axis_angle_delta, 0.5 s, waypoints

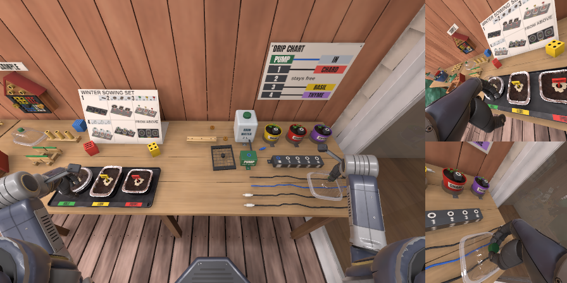R 441 -490 953, 0 0 -100, 61 -79 0, 16, tips 15 31 124, 24 60 125, 7 63 125, -10 42 56, -22 41 51. L 362 480 1013, 0 0 -100, -82 -57 0, 38, tips 15 -20 124, 23 -73 126, 6 -73 125, -10 -40 66, -21 -39 60. Base. Head 0 49. Camera 111 0 1549, 66 0 -75, 0 -100 0

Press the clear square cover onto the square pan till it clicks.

right position: 2.5 5.9 6.4; rotation: -0.01 0.00 1.00 8.3; gripper: 0.2; thumb: 0.2 2.0 -0.6; index: -0.2 -0.9 -0.3; middle: -0.1 -0.9 -0.4; ring: 0.0 0.0 0.0; little: 0.1 -0.1 0.1
left position: 0.0 0.0 0.0; gripper: 3.8; thumb: 0.0 0.0 0.0; middle: 0.0 0.0 0.0; ring: 0.0 0.0 0.0; little: 0.0 0.0 0.0
base: 0.0 0.0 0.0
